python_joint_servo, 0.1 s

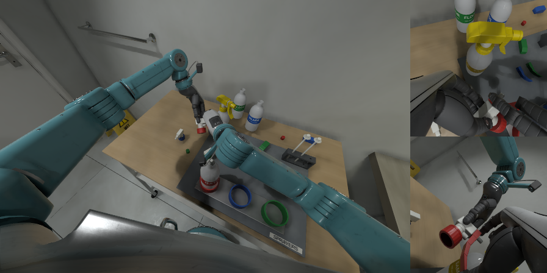R joints 46 11 -66 115 -10 -75 38, 485 60 1010, 54 5 -84, 70 52 48, 49, tips 15 4 124, 15 91 125, 6 45 63. L joints 77 22 -63 58 91 -96 36, 508 112 1007, -75 -31 -58, -65 23 72, 13, tips 15 -31 124, 20 -60 125, 4 -58 125. Torso joints 348. Base. Camera 129 15 1397, 61 12 -78, 20 -98 0
right.servo_j([0.801, 0.188, -1.151, 1.999, -0.168, -1.317, 0.665])
right.gripper.move(0.049)
right.move_thumb(0.015, 0.004, 0.124)
right.move_index(0.015, 0.091, 0.125)
right.move_middle(0.006, 0.045, 0.063)
left.servo_j([1.343, 0.383, -1.093, 1.014, 1.588, -1.668, 0.630])
left.gripper.move(0.013)
left.move_thumb(0.015, -0.031, 0.124)
left.move_index(0.020, -0.060, 0.125)
left.move_middle(0.004, -0.058, 0.125)
torso.move(0.348)
base.move(0.000, 0.000, 0.000)

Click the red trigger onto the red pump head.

right.servo_j([0.807, 0.181, -1.145, 2.032, -0.160, -1.358, 0.653])
right.gripper.move(0.052)
right.move_thumb(0.015, 0.001, 0.124)
right.move_index(0.015, 0.094, 0.125)
left.servo_j([1.343, 0.383, -1.092, 1.015, 1.588, -1.668, 0.629])
left.gripper.move(0.000)
left.move_thumb(0.015, -0.043, 0.121)
left.move_index(0.021, -0.054, 0.123)
left.move_middle(0.004, -0.053, 0.123)
